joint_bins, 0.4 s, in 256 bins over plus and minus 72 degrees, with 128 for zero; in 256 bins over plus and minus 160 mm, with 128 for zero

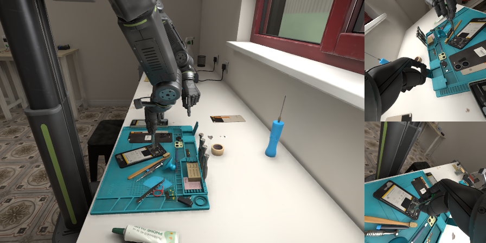R joints 48 68 -111 96 -56 30 70, 255 -289 857, -3 -1 -100, -19 98 -1, 3, tips 12 31 104, 20 45 106, 5 47 105, -8 34 52, -18 34 47. L joints 59 -2 -120 53 113 -18 -44, 421 -120 842, -6 0 -100, -13 99 1, 0, tips 28 -65 79, 24 -89 104, 5 -33 54, -8 -32 49, -18 -31 46. Torso joints 924. Base. Camera 190 -866 1180, 24 86 -45, 96 -26 2

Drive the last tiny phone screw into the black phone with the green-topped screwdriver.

142 110 116 126 98 162 101 0 128 128 128 128 128 128 128 128 128 128 128 128 128 128 128 128 128 128 128 128 128 128 0 128 128 128 128 128 128 128 128 128 128 128 128 128 128 128 128 128 128 128
